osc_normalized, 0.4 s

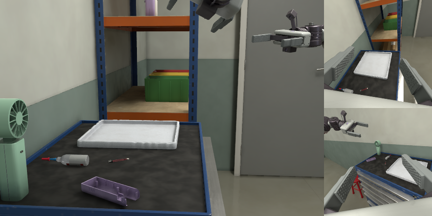R 431 -40 306, 10 99 -7, 99 -9 11, 104. L 376 359 365, 86 -41 -29, -50 -75 -43, 104. Camera -181 924 308, 75 -63 -20, -64 -76 0

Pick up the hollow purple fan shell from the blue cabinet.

[0.000, -0.004, 0.002, 0.000, 0.000, 0.000, -1.00, 0.050, 0.128, -0.109, -0.087, 0.074, 0.126, -0.23]
